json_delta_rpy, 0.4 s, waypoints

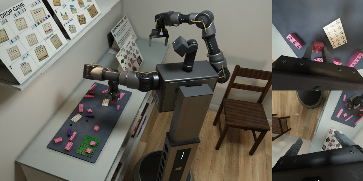R 453 60 1298, 0 0 -100, 0 100 0, 110. L 379 402 829, 0 0 -100, 90 44 1, 31. Base. Camera -1102 649 2266, 73 -21 -66, -22 -97 6

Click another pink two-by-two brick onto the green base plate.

{"right": {"position": {"x": -0.3, "y": 0.0, "z": 0.1}}, "left": {"position": {"x": -1.4, "y": 0.5, "z": 13.0}, "grip": 0.00}}
